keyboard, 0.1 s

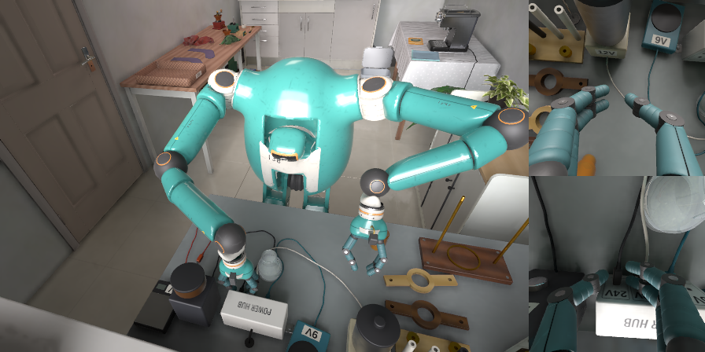R -109 782 429, -1 100 1, 99 1 -13, 23, tips 0 -20 145, 12 20 146, -12 20 146. L 227 700 436, -9 90 -42, -97 1 24, 21, tips 0 20 146, 12 -18 147, -12 -18 147. Base. Camera 828, -3 65 76, 100 5 0

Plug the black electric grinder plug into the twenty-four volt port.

R> a3 r6 w7 k2 e1 z15 L> x1
